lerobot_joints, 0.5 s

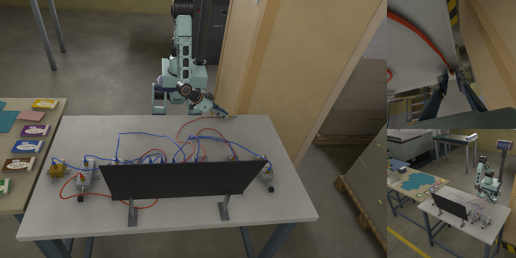R joints 7 32 5 131 75 55 22, 386 219 952, 0 82 -58, -100 1 0, 22. Torso joints 372. Base. Camera 1406 -137 1809, -72 14 -68, 11 99 9
{"j1.pos": 6.5, "j2.pos": 31.6, "j3.pos": 5.5, "j4.pos": 130.9, "j5.pos": 75.1, "j6.pos": 54.5, "j7.pos": 22.1, "grip.pos": 16, "t1.pos": 372.5, "forward.pos": 0.0, "left.pos": 0.0, "turn_left.pos": 0.0}

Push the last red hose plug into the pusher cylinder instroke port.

{"j1.pos": 6.4, "j2.pos": 31.7, "j3.pos": 5.4, "j4.pos": 130.9, "j5.pos": 75.0, "j6.pos": 54.2, "j7.pos": 22.1, "grip.pos": 0, "t1.pos": 372.2, "forward.pos": 0.0, "left.pos": 0.0, "turn_left.pos": 0.0}
